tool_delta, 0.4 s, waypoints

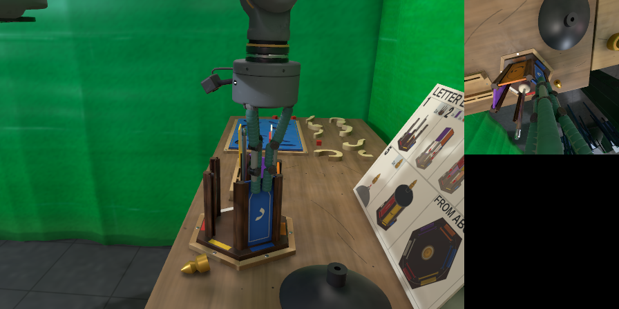R 45 247 543, -3 100 -1, 41 0 -91, 8. Base. Camera 383, 0 34 94, 100 0 0

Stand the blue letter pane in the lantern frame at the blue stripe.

R500499500500500499515 B500500500
